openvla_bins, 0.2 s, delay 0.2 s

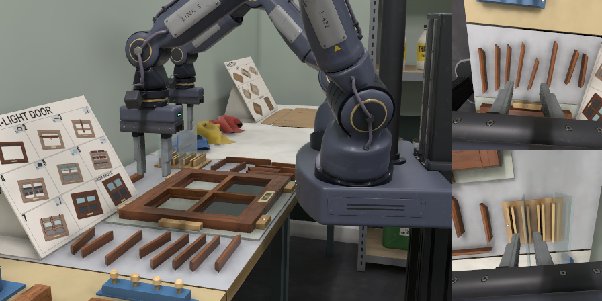R -127 -77 1807, 1 97 23, -95 -7 31, 20. L -137 34 1096, 1 98 22, -95 -6 31, 40. Base. Camera 460, -1 -97 -22

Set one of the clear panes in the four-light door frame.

128 129 128 128 128 128 1 128 128 128 128 128 128 93 128 128 128
